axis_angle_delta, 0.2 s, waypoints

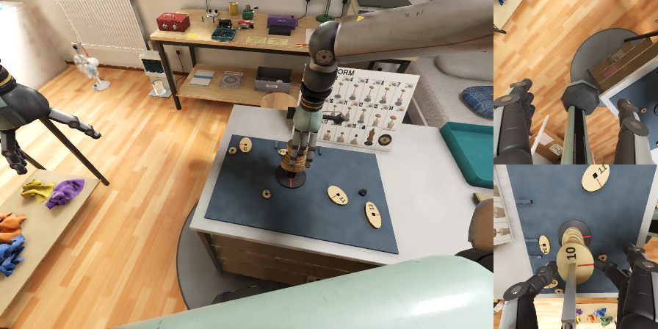R 522 -265 192, 0 1 -100, -95 32 0, 53, tips 0 -37 145, 23 77 145, 0 34 147, -23 79 145. L 495 344 332, 1 1 -100, 40 -92 0, 126, tips 0 76 145, 23 -74 147, 0 -74 147, -23 -74 147. Base. Camera 99 -13 681, 60 -11 -79, -19 -98 0

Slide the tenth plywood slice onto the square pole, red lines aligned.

right position: -0.1 0.0 0.0; rotation: -0.53 0.14 -0.84 0.6; gripper: 5.5; thumb: 0.0 -0.1 0.0; index: 0.0 0.0 0.0; middle: 0.0 0.1 0.0; ring: 0.0 0.0 0.0
left position: 0.0 0.0 0.0
base: 0.0 0.0 0.0
